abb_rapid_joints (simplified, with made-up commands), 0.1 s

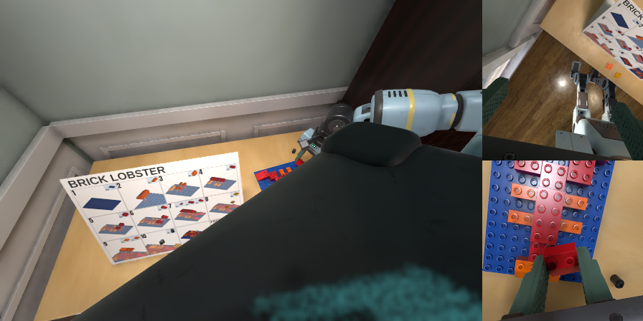R joints 97 95 -105 121 -100 53 110, 323 -446 88, 13 16 -98, 98 11 14, 30. L joints 11 140 44 84 -40 113 -151, 371 332 633, 0 0 -100, 0 -100 0, 110. Torso joints 447. Base. Head -35 54. Camera 150 -42 610, 48 -34 -81, -58 -82 0
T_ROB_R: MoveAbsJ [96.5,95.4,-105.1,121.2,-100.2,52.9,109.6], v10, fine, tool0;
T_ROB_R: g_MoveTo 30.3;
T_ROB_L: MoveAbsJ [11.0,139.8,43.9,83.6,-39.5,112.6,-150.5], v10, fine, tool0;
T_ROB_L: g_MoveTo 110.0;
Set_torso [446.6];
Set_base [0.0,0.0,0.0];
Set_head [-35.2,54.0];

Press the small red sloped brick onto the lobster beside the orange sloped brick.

T_ROB_R: MoveAbsJ [100.2,99.8,-110.3,125.7,-107.0,50.8,130.3], v300, fine, tool0;
T_ROB_R: g_MoveTo 0.0;
T_ROB_L: MoveAbsJ [11.1,139.8,43.9,83.5,-39.5,112.7,-150.5], v20, fine, tool0;
Set_base [0.1,0.0,0.0];
